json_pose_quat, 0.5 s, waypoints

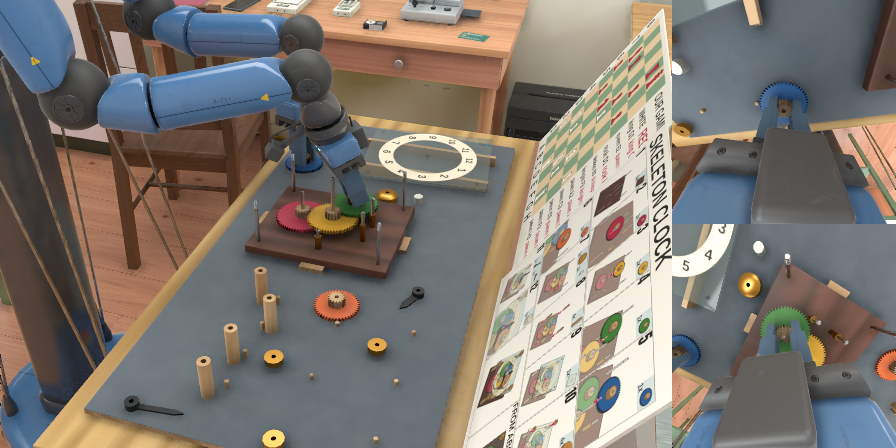R 537 -2 65, 27 22 -94, 64 -77 0, 20. L 391 152 27, -1 0 -100, -34 -94 1, 19. Base. Camera 822 -965 685, -26 79 -56, 95 31 0
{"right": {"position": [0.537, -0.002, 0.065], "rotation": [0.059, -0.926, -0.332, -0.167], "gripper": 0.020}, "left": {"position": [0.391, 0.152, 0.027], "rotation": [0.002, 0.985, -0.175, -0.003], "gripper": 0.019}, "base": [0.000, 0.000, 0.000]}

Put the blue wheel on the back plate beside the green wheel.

{"right": {"position": [0.537, -0.003, 0.066], "rotation": [0.059, -0.927, -0.332, -0.167], "gripper": 0.031}, "left": {"gripper": 0.000}}
